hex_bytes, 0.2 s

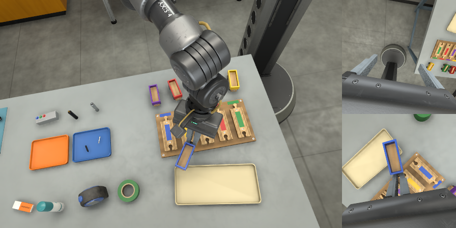R 15 596 183, -13 95 -28, -91 0 42, 7. L 476 368 306, 0 100 0, -100 0 -7, 110. Camera 687, -7 91 40, 100 8 0

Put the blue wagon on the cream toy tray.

88D60F82C70B803B0EFFF7FF7FF8008008007FF000
